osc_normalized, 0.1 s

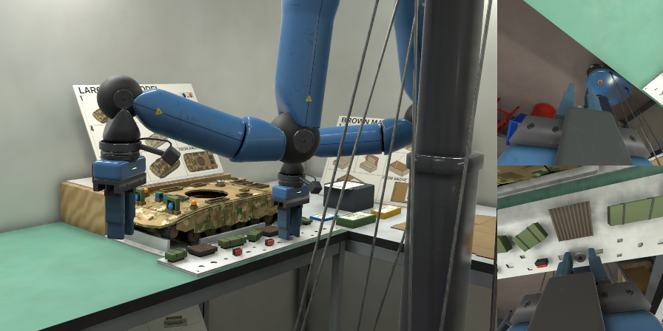R 291 -115 19, 0 0 -100, -14 -99 0, 32. L 276 482 155, 0 0 -100, 28 -96 0, 22. Base. Camera -486 1229 444, 55 -82 -16, -83 -56 3

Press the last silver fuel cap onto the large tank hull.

[-0.003, 0.000, -0.004, 0.000, 0.000, 0.000, 0.99, 0.000, 0.000, 0.000, 0.000, 0.000, 0.000, 0.53, 0.000, 0.000, 0.000]
